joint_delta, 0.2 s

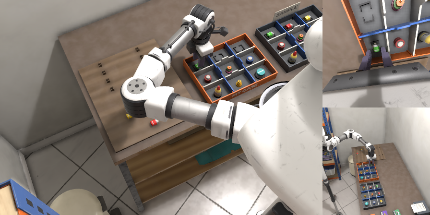R joints -36 86 96 112 -83 -86 28, 668 -161 50, 0 0 -100, -97 26 0, 29. Torso joints 655. Base. Camera 122 418 1085, 41 -29 -87, -65 -76 -5

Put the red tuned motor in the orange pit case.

R459520483529472488515505 B500500500
